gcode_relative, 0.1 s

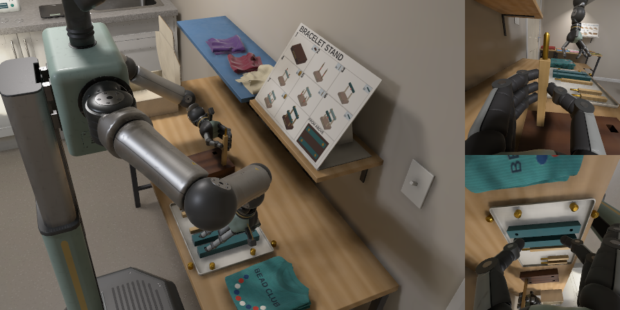R 374 -309 116, 0 27 -96, -100 1 1, 60, tips 0 -40 145, 23 102 130, 0 38 146, -23 103 129. L 506 120 128, 13 -99 0, -99 -13 0, 9, tips 0 15 143, 23 -13 146, 0 -12 146, -23 -12 146. Base. Camera -17 -1105 1113, 33 72 -61, 92 -39 3

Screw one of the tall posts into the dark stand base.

T1 G91 G1 X0.0 Y0.0 Z0.0 A0.0 B0.0 C0.0 S60.5
T2 G91 G1 X0.1 Y-0.3 Z-1.5 A0.0 B0.0 C0.0 S0.0
